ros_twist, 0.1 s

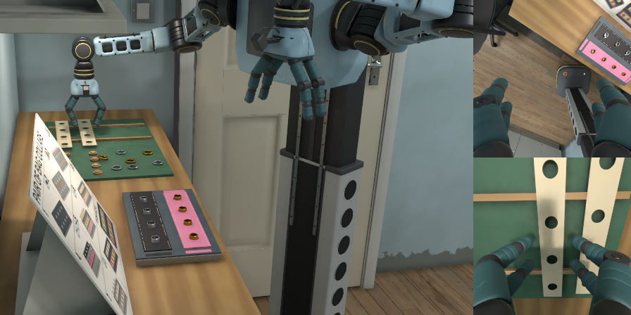R 224 -650 912, 0 1 -100, 87 -50 0, 49, tips 19 -32 131, 19 33 131, -19 33 131, -19 -33 131. L 431 288 1210, 0 0 -100, 0 -100 0, 112, tips 19 66 131, 19 -66 131, -19 -66 131, -19 66 131. Base. Camera 1281 969 1494, -69 -64 -34, -69 72 5

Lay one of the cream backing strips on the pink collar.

right_twist: {linear: {x: 0.000, y: 0.000, z: 0.000}, angular: {x: 0.00, y: 0.00, z: 0.00}}
right_gripper: {position: 0.049}
right_thumb: {thumb_x: 0.000, thumb_y: 0.000, thumb_z: 0.000}
right_index: {index_x: 0.000, index_y: 0.000, index_z: 0.000}
right_middle: {middle_x: 0.000, middle_y: 0.000, middle_z: 0.000}
right_ring: {ring_x: 0.000, ring_y: 0.000, ring_z: 0.000}
left_twist: {linear: {x: 0.000, y: 0.000, z: 0.000}, angular: {x: 0.00, y: 0.00, z: 0.00}}
left_gripper: {position: 0.112}
left_thumb: {thumb_x: 0.000, thumb_y: 0.000, thumb_z: 0.000}
left_index: {index_x: 0.000, index_y: 0.000, index_z: 0.000}
left_middle: {middle_x: 0.000, middle_y: 0.000, middle_z: 0.000}
left_ring: {ring_x: 0.000, ring_y: 0.000, ring_z: 0.000}
cmd_vel: {linear: {x: 0.000, y: 0.000}, angular: {z: 0.00}}
